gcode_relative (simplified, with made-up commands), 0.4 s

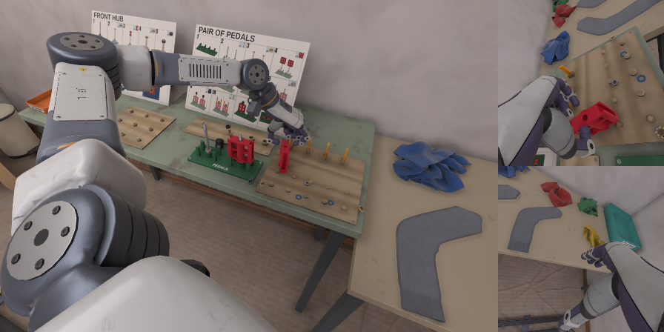R 425 -440 254, 0 0 -100, 100 0 0, 96, tips 15 -12 123, 21 106 124, 4 106 125, -13 107 122, -28 104 102. L 537 375 77, 0 0 -100, -66 75 0, 21, tips 17 -22 107, 17 -72 108, 7 -43 74, -10 -40 66, -21 -39 59. Base. Head 47 46. Camera 105 59 534, 47 51 -72, 74 -68 0

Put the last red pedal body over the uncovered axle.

T2 G91 G1 X-0.4 Y0.1 Z-15.3 A0.0 B0.0 C0.0 S21.3
